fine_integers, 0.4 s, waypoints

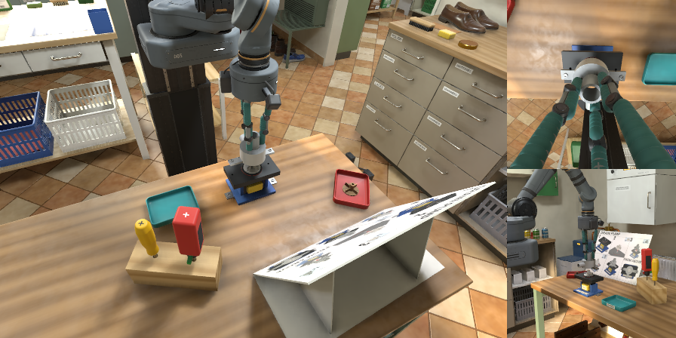R 504 61 190, -1 1 -100, 68 -73 -1, 31. Base. Camera 1006 -186 637, -64 32 -70, 43 90 2
50390,6087,19037,-29133,-11432,17,3058,0,0,0

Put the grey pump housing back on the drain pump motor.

50114,6021,15971,-29138,-11417,93,2156,-3,-1,0
